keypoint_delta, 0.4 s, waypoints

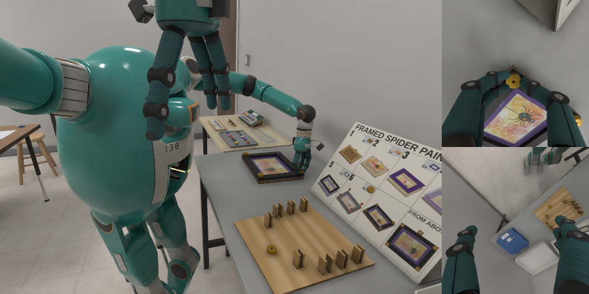R -35 69 302, 0 100 0, 42 0 91, 126, tips 0 -75 146, 12 74 147, -12 74 147. L 327 461 909, 1 100 -1, -71 0 -71, 15, tips 0 16 145, 12 -17 146, -12 -17 146. Base. Camera 1264, 0 37 93, 100 1 0

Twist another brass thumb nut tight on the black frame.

R500500500i500500500m500500500 L499499502508500516496500481t500478489i500517493m500516493 B500500500
